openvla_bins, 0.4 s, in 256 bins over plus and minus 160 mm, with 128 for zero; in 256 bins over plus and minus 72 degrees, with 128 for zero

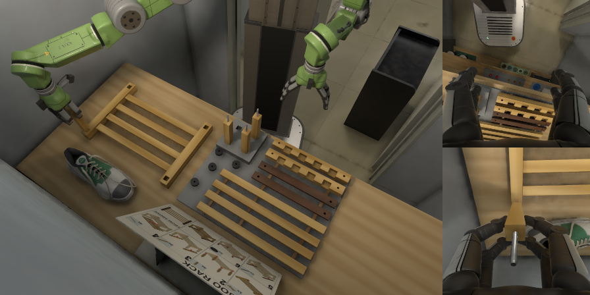R -525 -105 1096, 4 49 87, 84 45 -29, 18, tips 18 -17 146, 18 17 145, -18 6 142, -18 -6 142. L 291 -171 1099, 5 49 87, 96 23 -18, 126, tips 18 74 147, 18 -74 147, -18 -74 147, -18 74 147. Base. Camera 1024, -4 -49 -87

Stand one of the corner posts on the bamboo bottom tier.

128 135 140 128 128 128 7 128 128 128 128 128 128 128 128 128 128 128 128 128 128 128 128 128 128 255 128 128 128 128 128 128 128 128 128 128 128 128 128 128 128
